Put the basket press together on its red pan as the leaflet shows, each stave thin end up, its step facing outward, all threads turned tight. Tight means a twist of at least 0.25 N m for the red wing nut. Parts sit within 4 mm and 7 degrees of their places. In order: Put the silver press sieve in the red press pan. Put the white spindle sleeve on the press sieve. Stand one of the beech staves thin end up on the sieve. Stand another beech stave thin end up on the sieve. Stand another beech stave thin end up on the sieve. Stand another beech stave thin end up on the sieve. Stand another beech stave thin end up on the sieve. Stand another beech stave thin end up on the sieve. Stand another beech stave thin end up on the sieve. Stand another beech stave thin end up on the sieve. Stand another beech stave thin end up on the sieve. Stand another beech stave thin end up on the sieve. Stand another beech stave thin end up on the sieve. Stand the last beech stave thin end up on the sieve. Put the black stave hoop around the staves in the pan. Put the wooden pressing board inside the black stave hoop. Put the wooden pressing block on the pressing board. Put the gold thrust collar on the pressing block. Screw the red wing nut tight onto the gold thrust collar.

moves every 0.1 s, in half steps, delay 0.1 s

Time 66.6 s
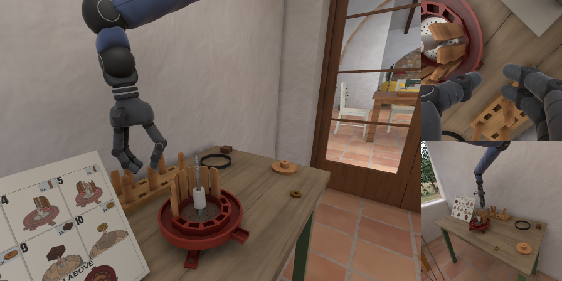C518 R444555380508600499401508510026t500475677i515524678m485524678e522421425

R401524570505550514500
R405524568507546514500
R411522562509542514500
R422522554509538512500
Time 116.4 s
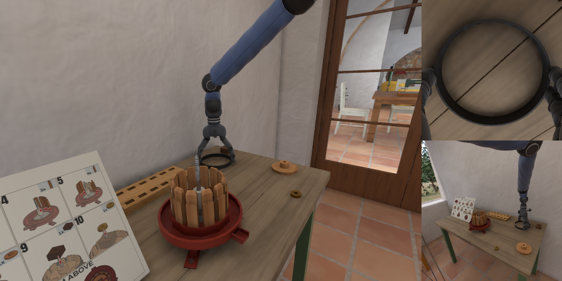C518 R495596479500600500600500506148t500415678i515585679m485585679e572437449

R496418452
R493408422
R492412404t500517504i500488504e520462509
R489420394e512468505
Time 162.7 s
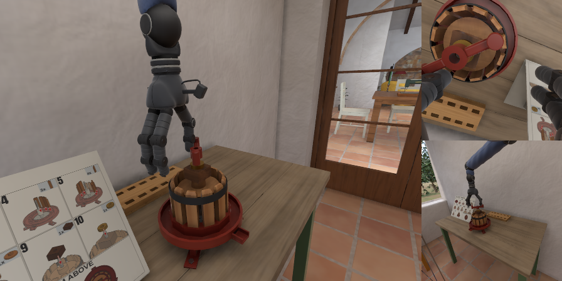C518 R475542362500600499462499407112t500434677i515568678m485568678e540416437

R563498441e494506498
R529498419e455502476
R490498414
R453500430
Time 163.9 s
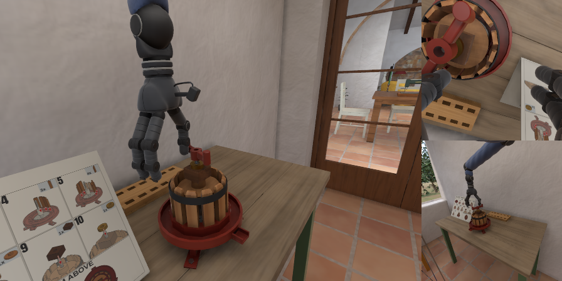C518 R471543359500600499462499407112t500433677i515568678m485568678e536416435

R581498476t500498499e533504519
R559498439t500498499e490502496
R528498417t500498499
R488500414
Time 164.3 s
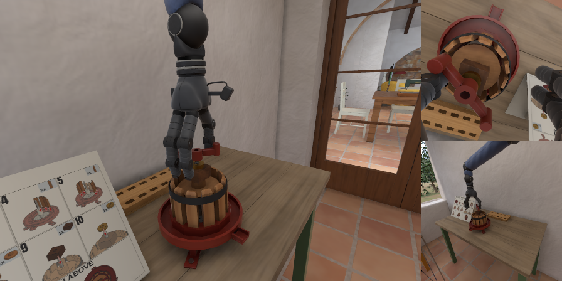C518 R486543357499600500463499407116t500430676i515568678m485568678e542417438

R453500430t500501500
R428498463t500502501e444502462
R420498500t500503501e465494476
R432498539t500503501
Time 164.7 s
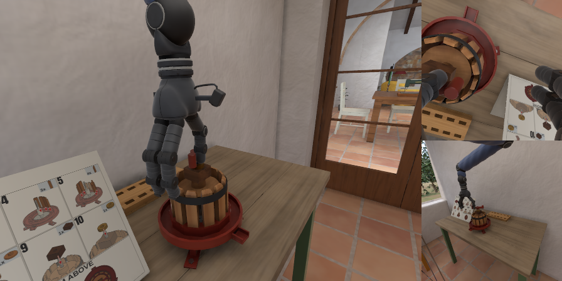C518 R479543343500600500462500407117t500428676i515568678m485568678e528418429

R457498568
R496496580
R533500575
R564500549e570500543
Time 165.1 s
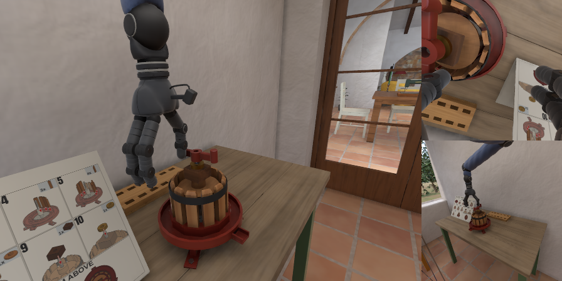C518 R469543355500600499462500407113t500433677i515568678m485568678e532417432

R579498518t500497499e560498533
R554498500
R522498497
hold
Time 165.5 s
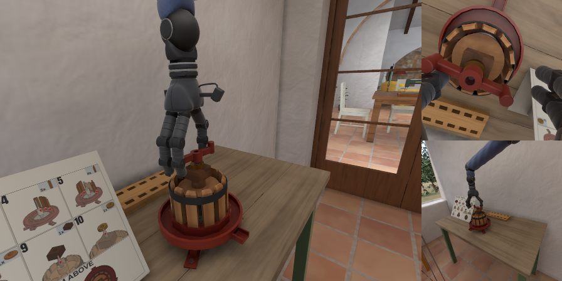C518 R482544362499600499463499407115t500430676i515568678m485568678e544417439

hold
hold
Rt500501500
hold
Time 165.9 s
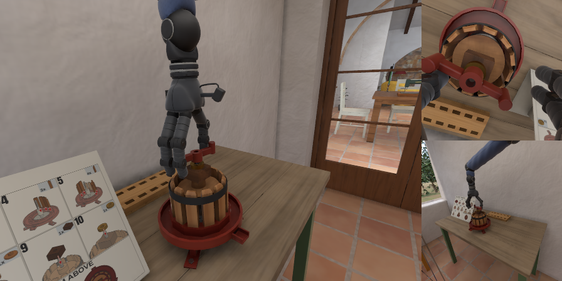C518 R482544362500600500462500407116t500430676i515568678m485568678e544417439

R504496498
hold
hold
hold
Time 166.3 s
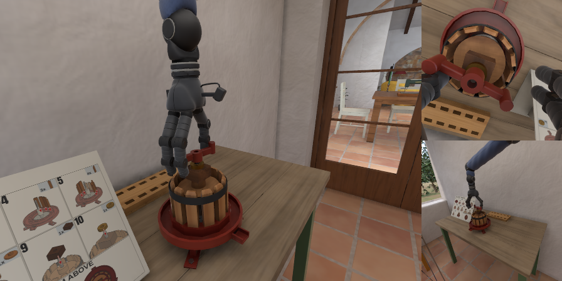C518 R482544363500600500462500407115t500431676i515568678m485568678e544417439

R525498469
R543498438
R528498417
R494498414t500501501
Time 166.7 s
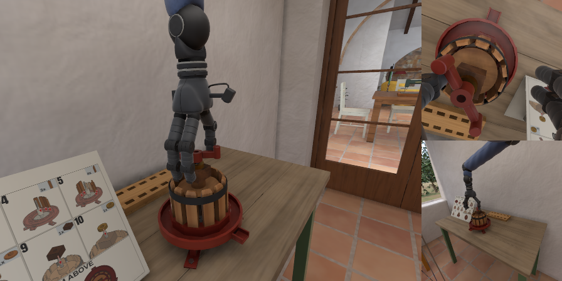C518 R487544355499600500462500407116t500430676i515568678m485568678e542418439

R453500430e428500457
R426500459
R420498500
R430498537t500502500
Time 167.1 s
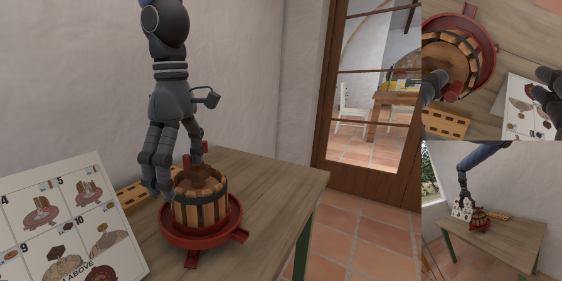C518 R479544343500600500462500407116t500429677i515568678m485568678e527418429

R459496568t500502500e529494521
R494498580e552492536
R533498573t500499500e568496545
R562500551t500498500
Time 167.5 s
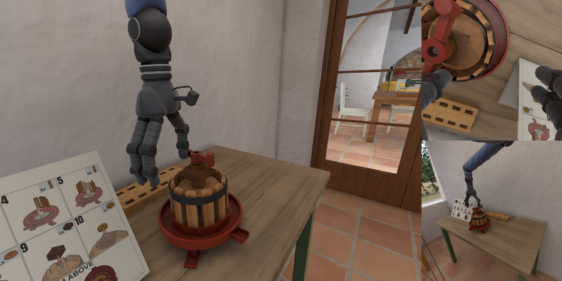C518 R470544358500600499462500407112t500433677i515568678m485568678e532417432

R581498514
R583500478t500497499
R562500443e496508498
R531500421e457504476
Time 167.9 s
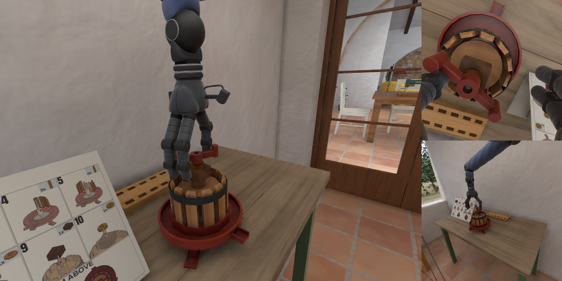C518 R486545359499600500463499407115t500430677i515568678m485568678e544418439

R488498414
R455498426
R432500459
R422498496t500502501
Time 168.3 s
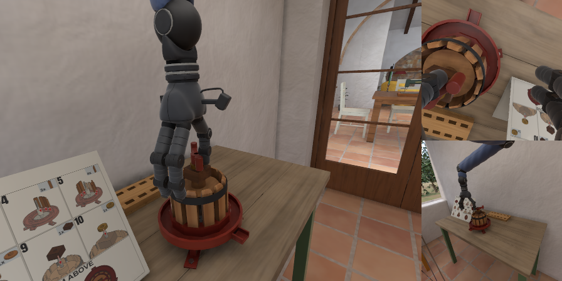C518 R481545344500600500462500407117t500428676i515568678m485568678e530419431

R430498537e496492498
R451498564t500502501
R485496575
R515494567
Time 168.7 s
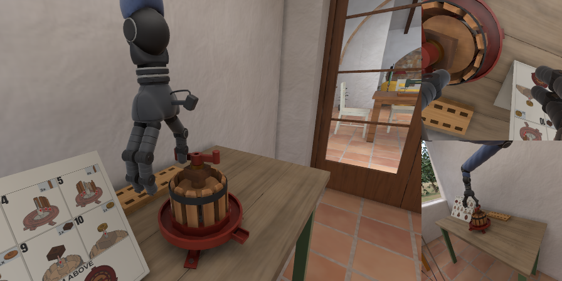C518 R468545353500600500462500407114t500432677i515568678m485568678e528418430

R536500550
R545500532t500498499
R545498516
R540498504t500497499e527496515
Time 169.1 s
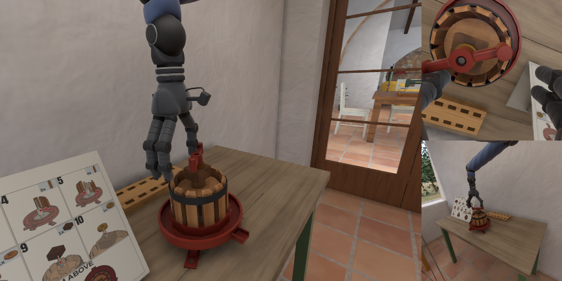C518 R475545363500600499463499407114t500432677i515568678m485568678e539418437

R534498497
R530498493
R526498491t500496499
R524498491t500495499
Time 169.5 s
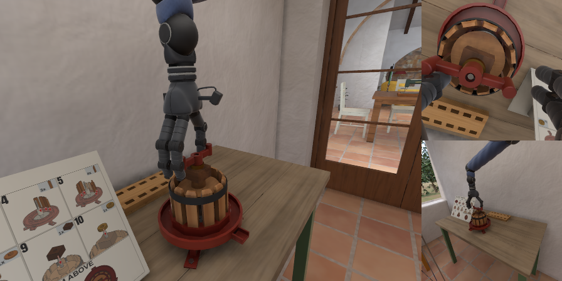C518 R480545363499600500464499407113t500433677i515568678m485568678e543417439

hold
hold
Rt500495500
hold
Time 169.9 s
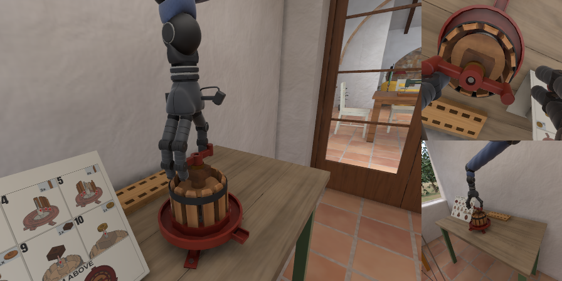C518 R482545362499600500466499406114t500431676i515568678m485568678e544417439

R512498495t500495500
R500494500
R490486504
R488462503t500497499
R494434498t500499499
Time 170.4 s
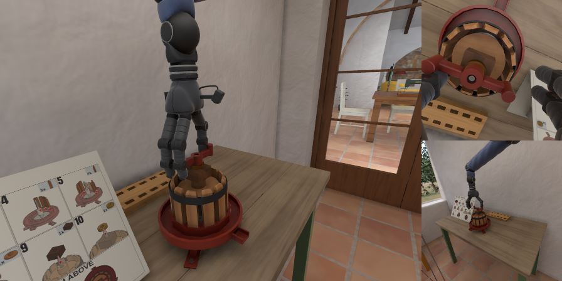C518 R481544363500600500465499406118t500428677i515568678m485568678e544417439

R506410496t500503500e518454507
R520398493e527442511
R524412493e522438505
R520440493e512442499
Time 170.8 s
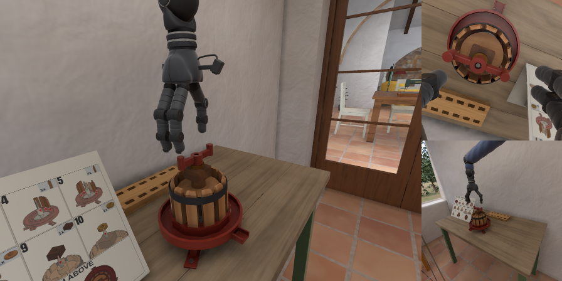C518 R482527363499600500462499407117t500429676i515568678m485568678e547407441

R512470495t500501500e506466498
hold
R502498496
hold
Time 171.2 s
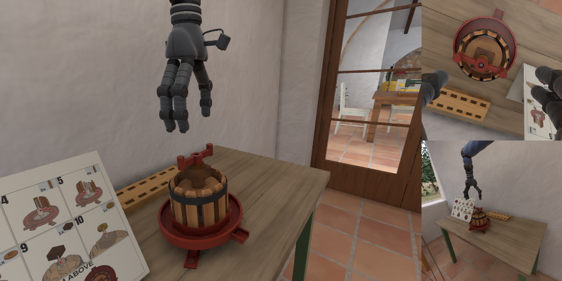C518 R485520362499600500462499407116t500430676i515568678m485568678e549399440

hold
hold
hold
hold
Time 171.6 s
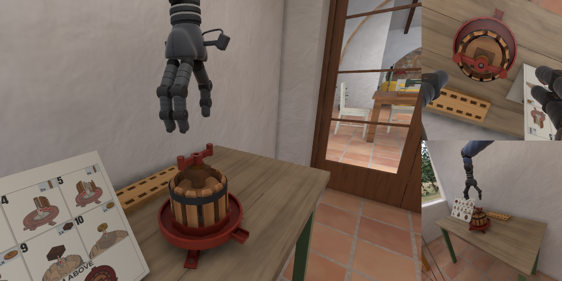C518 R485519362500600500462500407115t500430676i515568678m485568678e549399440

hold
R500498496
hold
R502496496
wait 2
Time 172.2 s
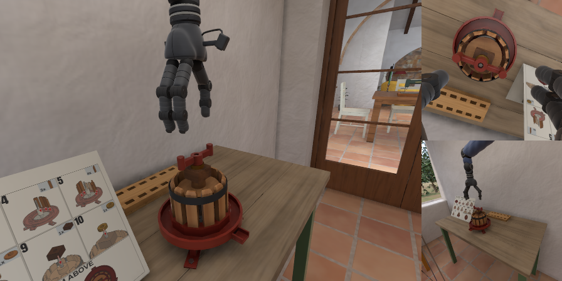C518 R484520362500600500462500407115t500430676i515568678m485568678e548399440

hold
hold
hold
hold
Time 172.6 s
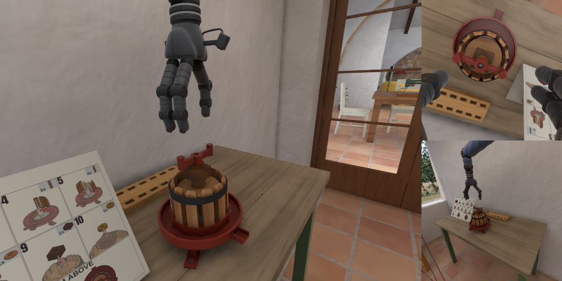C518 R485519362500600500462500407115t500430676i515568678m485568678e548399440

hold
hold
hold
hold
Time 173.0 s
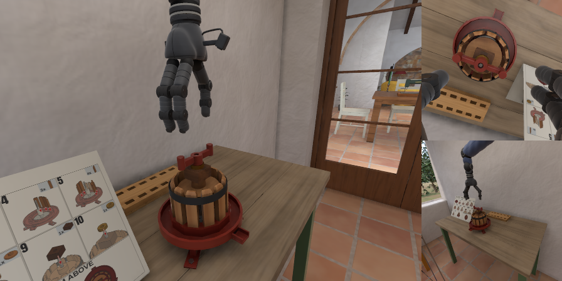C518 R485519362500600500462500407115t500430676i515568678m485568678e548399440

done
